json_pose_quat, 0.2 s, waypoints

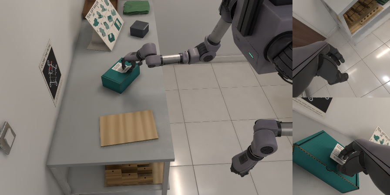R 524 -443 99, 14 -10 -99, 77 -61 17, 25, tips 16 42 123, 24 82 128, 5 84 126, -12 43 56, -28 40 51. L 121 319 93, -41 7 -91, -89 16 42, 32, tips 15 -23 124, 23 -70 125, 5 -70 125, -11 -40 66, -27 -38 59. Base. Camera 627 778 1110, -12 -68 -72, -98 18 -2
{"right": {"position": [0.524, -0.443, 0.099], "rotation": [0.076, 0.897, 0.433, 0.039], "gripper": 0.025, "thumb": [0.016, 0.042, 0.123], "index": [0.024, 0.082, 0.128], "middle": [0.005, 0.084, 0.126], "ring": [-0.012, 0.043, 0.056], "little": [-0.028, 0.040, 0.051]}, "left": {"position": [0.121, 0.319, 0.093], "rotation": [0.140, 0.626, -0.750, -0.164], "gripper": 0.032, "thumb": [0.015, -0.023, 0.124], "index": [0.023, -0.070, 0.125], "middle": [0.005, -0.070, 0.125], "ring": [-0.011, -0.040, 0.066], "little": [-0.027, -0.038, 0.059]}, "base": [0.000, 0.000, 0.000]}

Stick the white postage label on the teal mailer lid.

{"right": {"position": [0.525, -0.443, 0.098], "rotation": [0.028, 0.901, 0.432, 0.014], "gripper": 0.029, "thumb": [0.016, 0.042, 0.122], "index": [0.024, 0.086, 0.128], "middle": [0.005, 0.087, 0.126], "little": [-0.027, 0.039, 0.052]}, "left": {"position": [0.121, 0.320, 0.094], "rotation": [0.139, 0.626, -0.750, -0.164], "thumb": [0.015, -0.023, 0.125], "index": [0.022, -0.070, 0.125], "ring": [-0.011, -0.040, 0.067]}}
